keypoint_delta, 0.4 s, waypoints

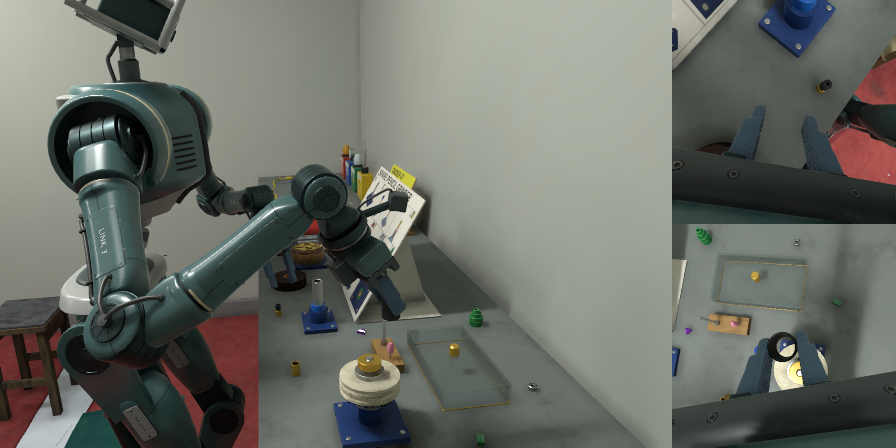R 70 325 705, 46 85 23, 45 0 -89, 27. L -138 467 1142, 28 86 -42, -83 0 -56, 41. Base. Camera 1320, -1 28 96, 100 3 0

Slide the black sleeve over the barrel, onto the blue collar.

R459497627486500503472500558 L500500500 B500500500
